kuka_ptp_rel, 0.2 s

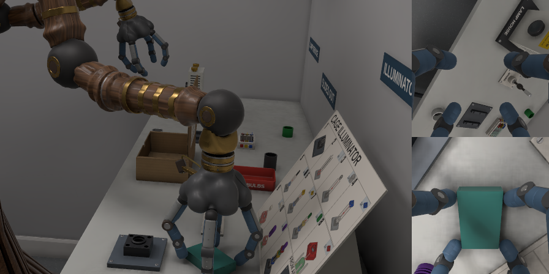R joints 58 12 8 82 -2 -93 -33, 314 -733 24, 0 0 -100, 83 -55 0, 89, tips 0 -55 178, 54 0 178, 0 54 178, -53 0 178. L joints -73 -23 56 126 10 -90 -105, 544 229 190, 40 -1 -92, 59 77 25, 89, tips 0 55 179, 55 0 179, 0 -55 179, -55 0 179. Torso joints 628. Base. Camera -119 -1523 565, 43 84 -32, 90 -44 5

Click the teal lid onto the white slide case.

R: PTP_REL {A1 0.04, A2 0.06, A3 0.04, A4 -0.47, A5 -0.02, A6 0.41, A7 -0.07}
R: GRIP(92.8)
L: GRIP(89.8)
